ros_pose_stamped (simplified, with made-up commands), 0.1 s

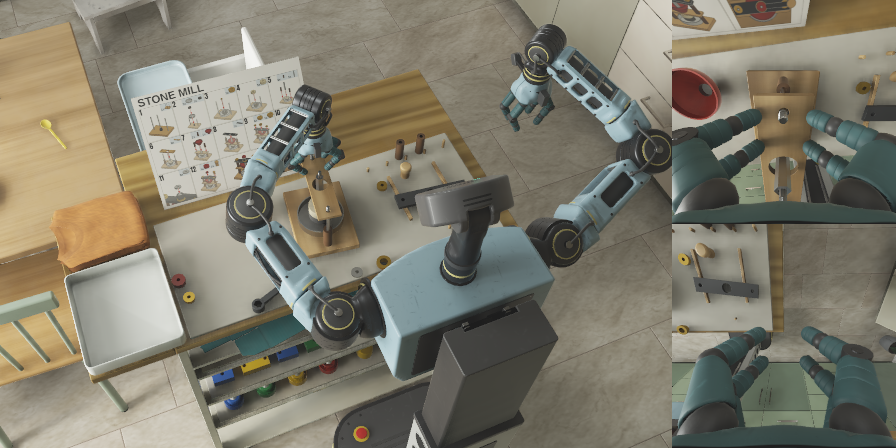R 403 -362 299, 0 0 -100, 0 -100 0, 36, tips 19 -26 131, 19 26 131, -19 26 131, -19 -26 131. L 545 98 169, 0 -1 -100, -14 -99 1, 40, tips 19 28 115, 19 -28 115, -19 -28 116, -19 28 115. Base. Camera -531 489 1649, 51 -21 -83, -38 -93 1
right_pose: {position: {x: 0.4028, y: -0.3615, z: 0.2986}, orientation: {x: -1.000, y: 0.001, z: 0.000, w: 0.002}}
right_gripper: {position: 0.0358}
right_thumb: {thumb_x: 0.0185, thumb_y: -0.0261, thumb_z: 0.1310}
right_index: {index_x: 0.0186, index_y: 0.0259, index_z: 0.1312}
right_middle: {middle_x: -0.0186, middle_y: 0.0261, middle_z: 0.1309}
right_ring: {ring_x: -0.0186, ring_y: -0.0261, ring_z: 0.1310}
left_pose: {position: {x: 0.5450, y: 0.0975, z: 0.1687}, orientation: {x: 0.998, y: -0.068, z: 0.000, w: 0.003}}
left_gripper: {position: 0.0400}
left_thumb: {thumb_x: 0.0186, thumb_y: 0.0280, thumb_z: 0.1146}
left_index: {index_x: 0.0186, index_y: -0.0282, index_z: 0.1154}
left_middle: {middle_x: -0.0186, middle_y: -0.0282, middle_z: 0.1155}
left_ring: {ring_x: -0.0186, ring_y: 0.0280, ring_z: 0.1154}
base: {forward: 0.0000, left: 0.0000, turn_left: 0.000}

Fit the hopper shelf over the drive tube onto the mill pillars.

right_pose: {position: {x: 0.4029, y: -0.3616, z: 0.2985}, orientation: {x: -1.000, y: 0.001, z: 0.000, w: 0.003}}
right_middle: {middle_x: -0.0186, middle_y: 0.0262, middle_z: 0.1309}
left_pose: {position: {x: 0.5444, y: 0.0976, z: 0.1351}, orientation: {x: 0.998, y: -0.068, z: -0.001, w: 0.003}}
left_gripper: {position: 0.0251}
left_thumb: {thumb_x: 0.0186, thumb_y: 0.0161, thumb_z: 0.1088}
left_index: {index_x: 0.0186, index_y: -0.0091, index_z: 0.1054}
left_middle: {middle_x: -0.0186, middle_y: -0.0091, middle_z: 0.1046}
left_ring: {ring_x: -0.0186, ring_y: 0.0091, ring_z: 0.1055}
